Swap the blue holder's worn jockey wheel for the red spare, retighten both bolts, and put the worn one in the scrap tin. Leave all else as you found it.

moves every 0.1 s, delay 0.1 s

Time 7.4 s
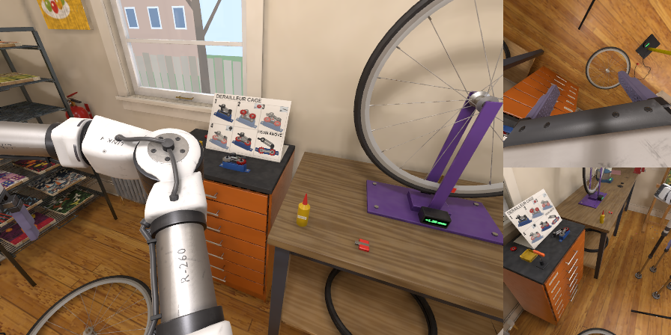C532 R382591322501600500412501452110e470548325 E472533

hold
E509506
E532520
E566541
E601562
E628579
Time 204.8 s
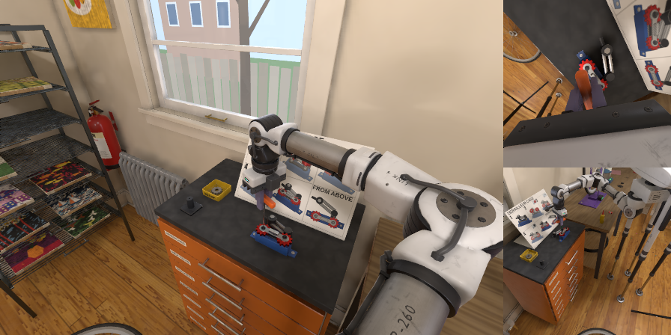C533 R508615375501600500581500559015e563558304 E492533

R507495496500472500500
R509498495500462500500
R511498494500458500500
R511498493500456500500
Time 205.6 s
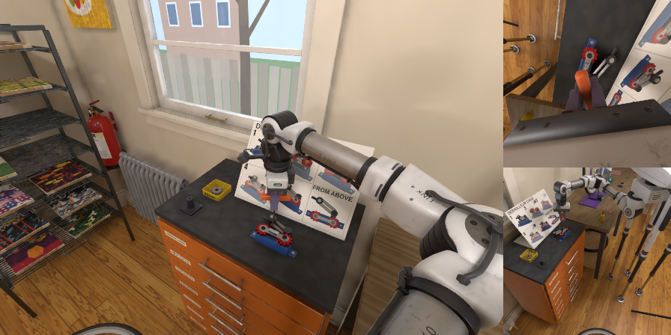C533 R515612371500600500495500600015e569563299 E492533

R510499494499455500500
R509499494500455499500
R507499495500456499500
R507500496500459500500
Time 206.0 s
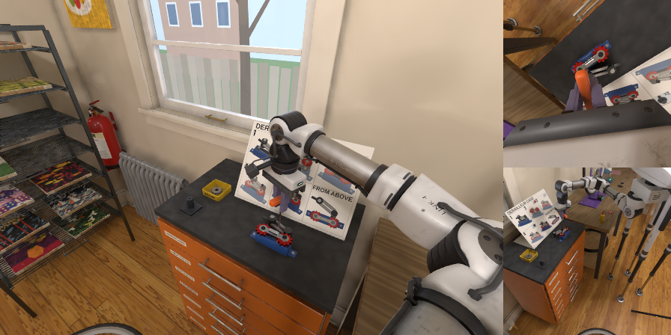C533 R520611368500600500430500572015e572567295 E492533

R507500497500463500500
R507500496500471500500
R507501496500480500500e503500495
R506504496500489500500e503492492
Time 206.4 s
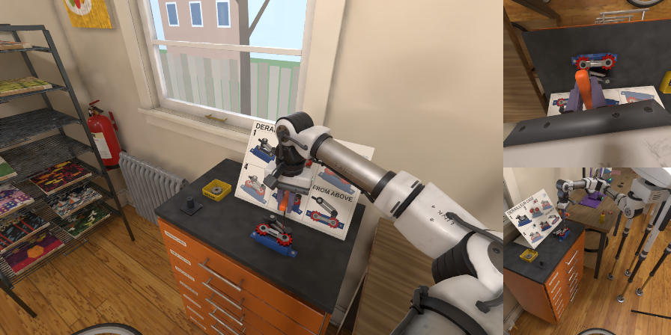C533 R522611367500600500406500535015e573569294 E492533

R505505497e502490493
hold
hold
hold
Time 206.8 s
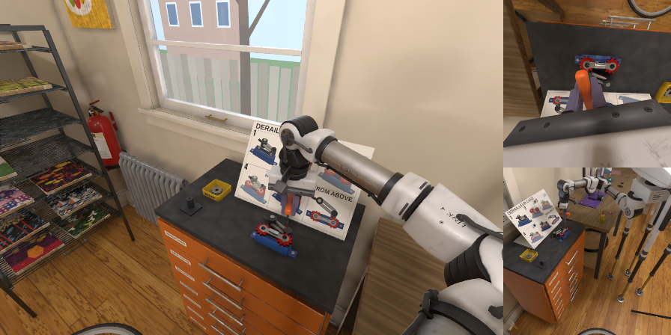C533 R524613366500600500403500526015e574567291 E492533

hold
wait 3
R500502499500494500500
R500503499500489500500
R499503499500486499500
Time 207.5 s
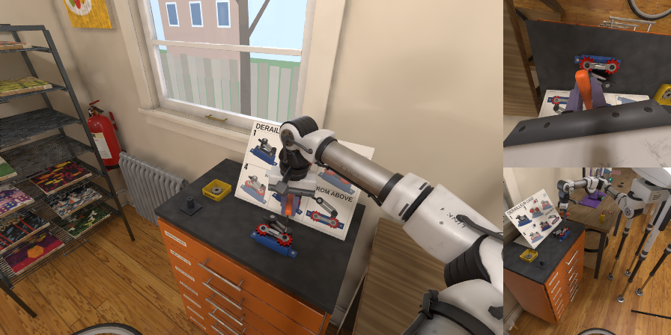C533 R524614366499600500402499518015e575568291 E492533

R499502499500485499500
R500502499500485500500
R500503498500485500500
R500503498500485500500
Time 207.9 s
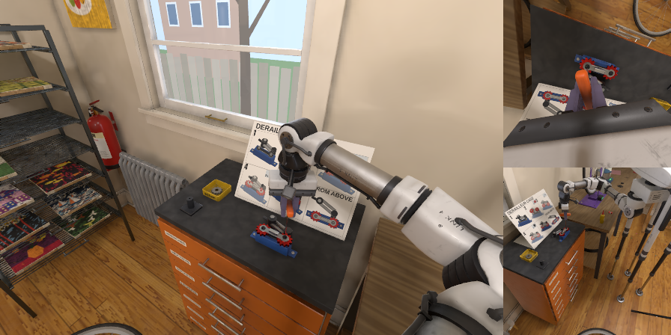C533 R524614365500600500400500500015e575569292 E492533

R498503499500486499500
R499503499500489500500
R500505499500492500500
R501506500500496500500
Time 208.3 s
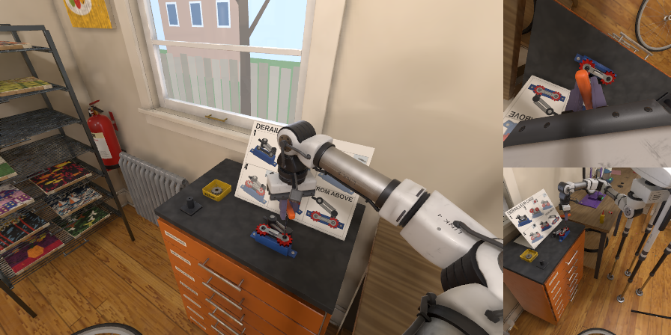C533 R524616364500600500402500481015e575571291 E492533

R500506500
hold
hold
hold
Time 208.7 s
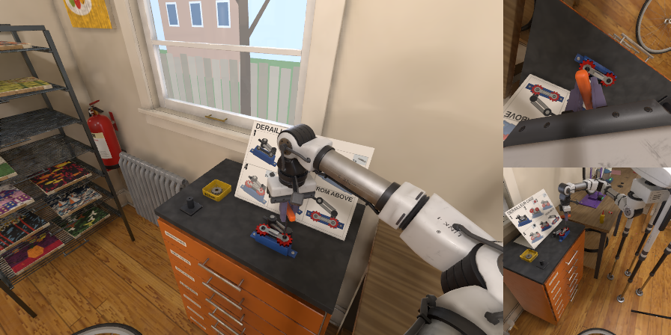C533 R524617365500600500402501480015e575571292 E492533

R499502501499524500500
R499502501499548500500
R499502500500560501500
R499502500501562501500
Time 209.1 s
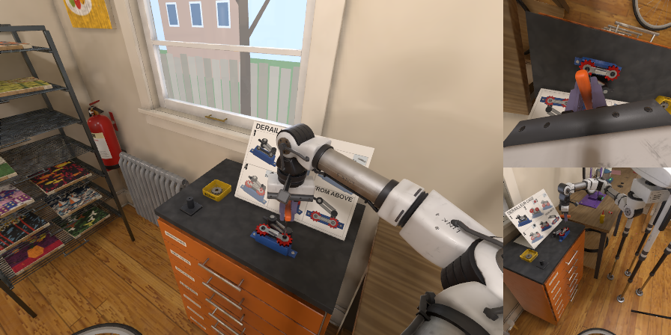C533 R523617365501600500402501521015e575570292 E492533

R499502501500562500500
R499502502499562500500
R500502501500562501500
R499502500501562500500
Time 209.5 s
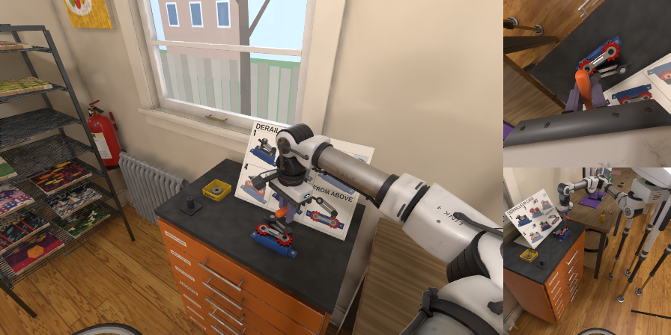C533 R523617365500600500463501593015e574564291 E492533

R500502501500562500500
R499502501500563500500
R501502501500563501500
R501502501500562501500
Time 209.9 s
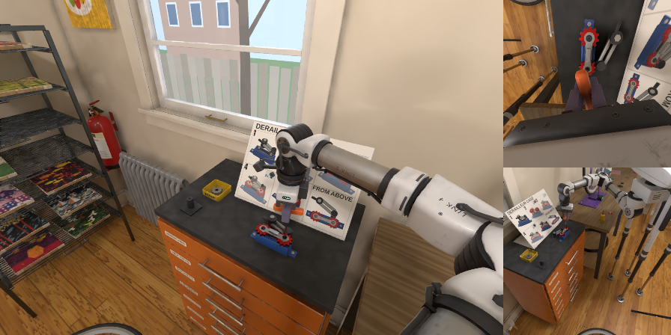C533 R523617365501600500537500593015e573560291 E492533

R501502501500562501500
R501502501500562500500e498496500
R501502500500562500500
R501502500500562500500e501503500
